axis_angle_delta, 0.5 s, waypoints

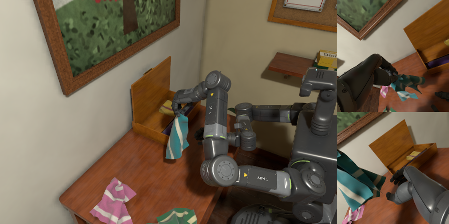R 501 95 163, 70 63 -33, 68 -74 4, 34, tips 15 22 124, 21 71 125, 4 71 125, -13 72 122, -28 74 109. L 569 161 352, 17 2 -99, -98 -14 -17, 0, tips 15 -39 125, 22 -52 126, 4 -52 126, -13 -47 121, -28 -49 109. Camera 237 894 982, 37 -69 -62, -88 -47 0

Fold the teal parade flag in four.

right position: -0.1 1.6 0.1; rotation: 0.53 -0.28 -0.80 9.1; gripper: 3.3; thumb: 0.0 0.0 0.0; middle: 0.0 -0.1 0.0; little: 0.0 -0.1 0.0
left position: -0.1 0.0 0.0; thumb: 0.2 -2.5 -1.1; index: -0.3 1.7 -0.7; middle: 0.1 0.8 -0.4; ring: 0.0 0.0 0.0; little: 0.0 0.0 0.0
